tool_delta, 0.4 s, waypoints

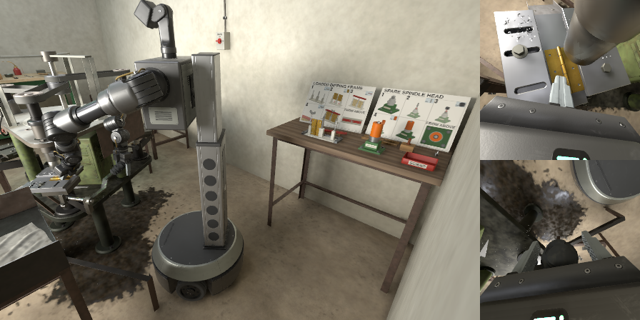R -674 685 1239, -8 99 -12, 83 0 -55, 82. L -948 665 1129, -61 76 20, 32 0 95, 0. Base. Camera 1330, 0 44 90, 100 0 0

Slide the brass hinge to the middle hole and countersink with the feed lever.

R500499501500500500500 L507496510500500500501 B500500500
